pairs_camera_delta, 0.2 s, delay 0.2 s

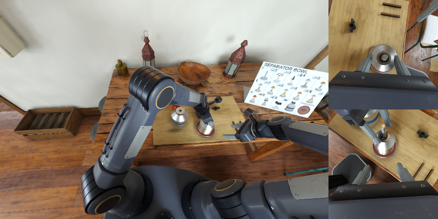R 343 113 652, -36 21 91, 72 -56 41, 72. L 261 58 733, 50 45 74, 14 80 -58, 58. Base. Camera 755, 0 -59 -81

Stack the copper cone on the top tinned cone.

R: position x=+0 y=+0 z=+0 rotation rx=+0.1 ry=+0.1 rz=-0.1 | L: position x=-66 y=-54 z=-5 rotation rx=+0.0 ry=-3.5 rz=-6.3 grip=+3 | base forward=+0 left=+0 turn_left=+0.0
